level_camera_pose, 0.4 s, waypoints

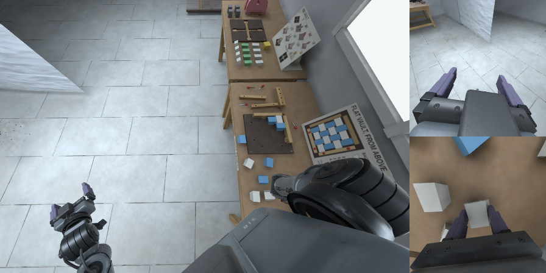R 651 885 -102, 0 100 0, 89 0 45, 48. L -508 570 -25, -72 44 55, 66 17 73, 94. Base. Head -36 69. Camera 926, 0 93 36, 100 0 0
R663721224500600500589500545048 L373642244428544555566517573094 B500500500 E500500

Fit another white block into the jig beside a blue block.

R661708230500600500582500557038
